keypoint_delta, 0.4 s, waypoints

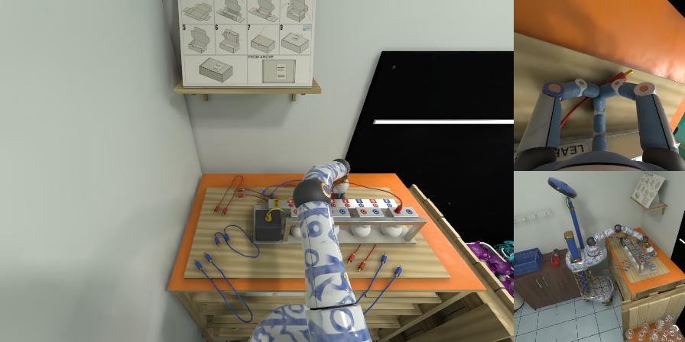R 392 729 697, 29 90 33, 95 -22 -23, 1, tips 0 -9 133, 7 4 132, -8 5 133. Base. Head 0 40. Camera 1605, 0 64 76, 100 0 0

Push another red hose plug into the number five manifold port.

R501499500504499499495501501t500508500i494497500m507496500 B500500500
